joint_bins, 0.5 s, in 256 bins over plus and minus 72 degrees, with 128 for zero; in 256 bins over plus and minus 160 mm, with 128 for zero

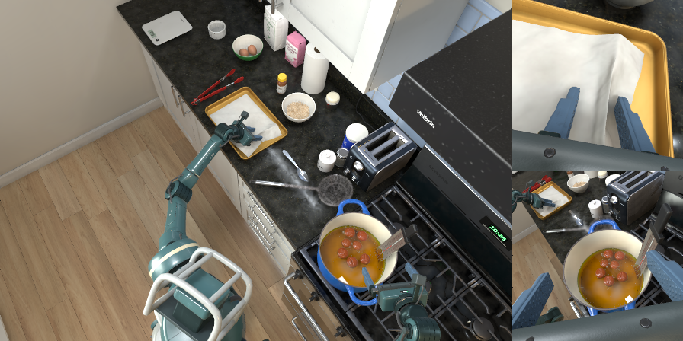R joints 100 35 -30 71 -83 103 -14, 512 -204 1313, 39 72 -58, 88 -48 0, 109. L joints 44 56 -13 65 -117 64 -15, 613 572 932, 73 0 -69, 0 -100 0, 42. Torso joints 328. Base. Camera 69 -235 2399, 26 39 -88, 82 -57 -1

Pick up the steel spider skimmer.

128 128 128 128 128 128 128 254 130 128 128 128 128 130 129 97 128 128 128 128
